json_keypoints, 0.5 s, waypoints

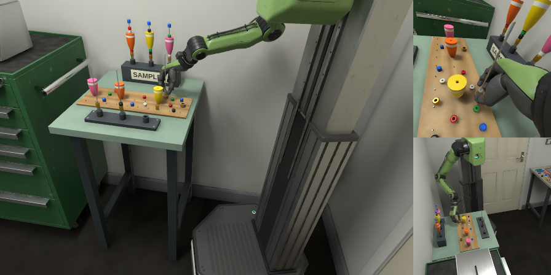R 358 -349 36, 22 22 -95, 62 -79 -4, 22, tips 15 29 124, 24 65 126, 6 65 125, -10 40 66. Base. Camera 360 676 548, -14 -80 -59, -99 13 7
{"arm": {"points": [332.2, -376.2, 149.9, 345.4, -333.0, 36.8, 371.1, -365.7, 35.0], "thumb": [15.1, 28.5, 124.4], "index": [23.6, 64.9, 125.5], "middle": [6.5, 65.5, 124.9], "ring": [-10.1, 40.0, 66.1]}, "base": [0.0, 0.0, 0.000]}

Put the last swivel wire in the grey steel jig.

{"arm": {"points": [332.2, -375.3, 150.4, 348.5, -336.0, 37.1, 368.2, -361.0, 35.7], "thumb": [15.1, 33.5, 124.4], "index": [23.6, 59.0, 125.5], "middle": [6.5, 61.5, 124.9], "ring": [-10.1, 40.0, 66.2]}}
